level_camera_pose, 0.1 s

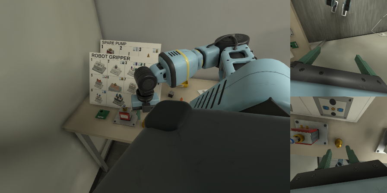R 0 447 353, 0 100 -1, 99 0 15, 45. L -317 235 27, 0 100 0, -56 0 -83, 110. Base. Head -56 42. Camera 530, 0 67 74, 100 0 0
R500612338500600499599500515045 L421559257500600500444500417110 B500500500 E500500

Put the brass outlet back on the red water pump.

R500614339500600499599500515046
